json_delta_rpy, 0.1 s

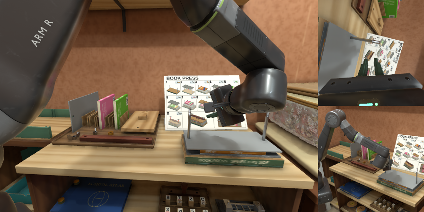R 617 -196 963, 63 64 -44, 16 45 88, 17. Base. Camera 73 -326 1118, 83 51 -24, 52 -85 0

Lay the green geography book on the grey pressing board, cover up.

{"arm": {"position": {"x": 9.9, "y": 22.7, "z": 8.8}, "rotation": {"roll": -2.9, "pitch": 1.2, "yaw": 3.2}}}
